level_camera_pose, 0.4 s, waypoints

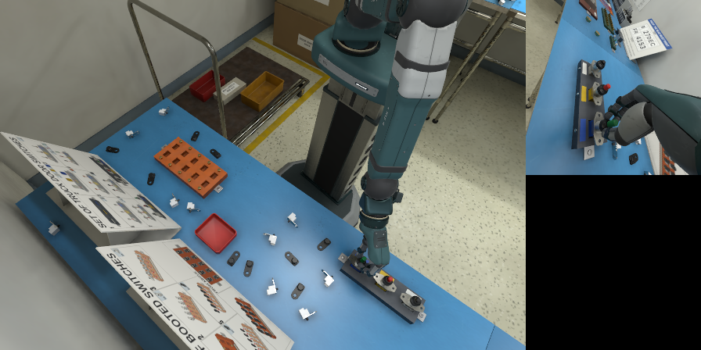R 281 797 237, -16 99 -3, 20 0 -98, 13, tips 13 31 124, 24 60 125, 6 57 124. Base. Camera 870, 2 85 53, 100 -2 0
R570699309484599497520500402013t500500500i500500500m500500500 B500500500

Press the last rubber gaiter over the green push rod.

R570699309485599497519500402021t500495500i499505500m500505500
